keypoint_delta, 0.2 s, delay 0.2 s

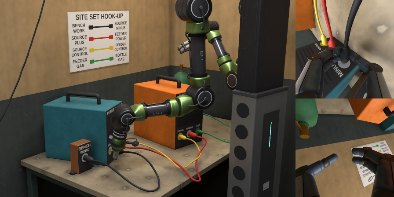R 187 277 2282, -80 59 12, -30 -22 -93, 31, tips 0 -24 129, 12 24 130, -12 24 130. L -131 641 1650, -9 67 74, -23 70 -67, 17, tips 0 18 144, 12 -16 145, -12 -15 146. Base. Camera 712, 0 24 97, 100 0 0

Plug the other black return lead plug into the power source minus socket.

R500500500501500501501500501t500500500i500500500m500500500 L490500503504489510497510490t500474486i500522490m500524488
